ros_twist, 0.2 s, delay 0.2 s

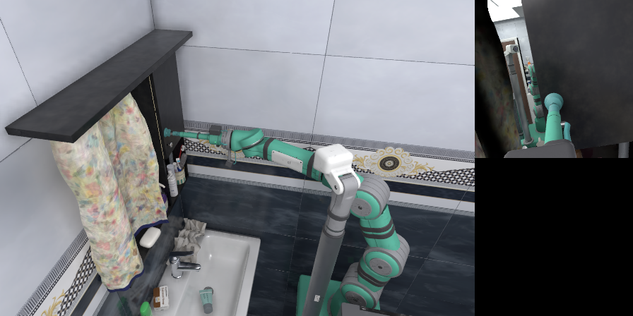R 248 725 704, 0 100 0, 100 0 0, 0. Camera -609 286 1295, 78 17 -60, 21 -98 0

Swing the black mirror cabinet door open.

twist: {linear: {x: 0.000, y: 0.001, z: 0.002}, angular: {x: 0.00, y: 0.00, z: 0.00}}
gripper: {position: 0.000}
